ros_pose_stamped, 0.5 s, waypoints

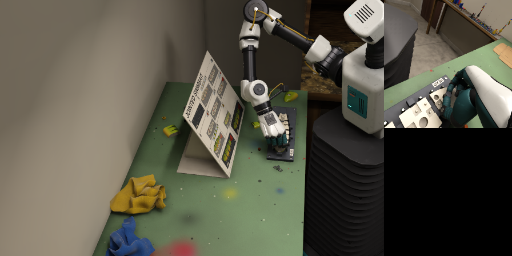R 320 -140 31, -18 12 -98, 28 96 7, 3, tips 18 33 106, 18 58 109, 7 44 67, -10 42 60, -22 40 55. Base. Camera 1288 855 1226, -40 -67 -63, -83 55 -5
pose: {position: {x: 0.3200, y: -0.1396, z: 0.0307}, orientation: {x: -0.138, y: -0.985, z: -0.048, w: 0.097}}
gripper: {position: 0.0028}
thumb: {thumb_x: 0.0181, thumb_y: 0.0332, thumb_z: 0.1064}
index: {index_x: 0.0182, index_y: 0.0579, index_z: 0.1086}
middle: {middle_x: 0.0067, middle_y: 0.0441, middle_z: 0.0674}
ring: {ring_x: -0.0097, ring_y: 0.0417, ring_z: 0.0602}
little: {little_x: -0.0217, little_y: 0.0401, little_z: 0.0546}
base: {forward: 0.0000, left: 0.0000, turn_left: 0.000}

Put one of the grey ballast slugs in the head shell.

pose: {position: {x: 0.3197, y: -0.1395, z: 0.0224}, orientation: {x: -0.138, y: -0.985, z: -0.048, w: 0.097}}
gripper: {position: 0.0000}
thumb: {thumb_x: 0.0181, thumb_y: 0.0352, thumb_z: 0.1053}
index: {index_x: 0.0193, index_y: 0.0541, index_z: 0.1070}
middle: {middle_x: 0.0067, middle_y: 0.0441, middle_z: 0.0676}
ring: {ring_x: -0.0100, ring_y: 0.0411, ring_z: 0.0597}
little: {little_x: -0.0214, little_y: 0.0401, little_z: 0.0547}
base: {forward: 0.0000, left: -0.0001, turn_left: 0.001}
